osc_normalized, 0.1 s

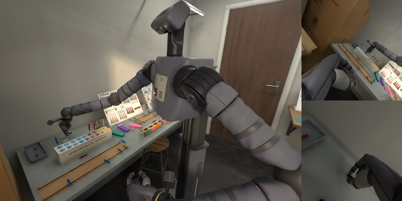R 643 -459 46, -9 -6 -99, 54 -84 0, 0, tips 15 36 125, 16 57 126, 7 44 71, -10 41 64, -21 40 58. L 281 162 151, -17 -96 -24, -99 16 5, 6, tips 15 -32 125, 15 -62 125, 7 -44 74, -10 -40 66, -21 -39 59. Base. Camera 383 577 603, -34 -88 -32, -94 35 1

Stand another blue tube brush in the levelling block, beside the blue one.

[0.000, 0.000, 0.000, 0.000, 0.000, 0.000, 1.00, 0.000, 0.000, 0.000, 0.000, 0.000, 0.000, 0.000, 0.000, 0.000, 0.000, 0.000, 0.000, 0.000, 0.000, 0.000, 0.000, 0.000, 0.000, 0.000, 0.000, 0.000, 0.86, 0.000, 0.000, 0.000, 0.000, 0.000, 0.000, 0.000, 0.000, 0.000, 0.000, 0.000, 0.000, 0.000, 0.000, 0.000, 0.000, 0.000, 0.000]
